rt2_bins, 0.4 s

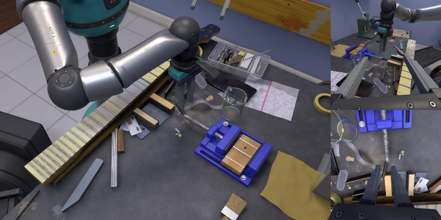R 390 -74 91, 5 3 -100, -22 -98 -4, 22. L 299 173 215, 29 -94 -17, -93 -31 18, 80. Camera 664 -551 719, -37 51 -77, 81 58 0

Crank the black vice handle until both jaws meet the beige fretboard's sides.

0 111 134 109 123 138 100 184 128 128 128 128 128 128 0
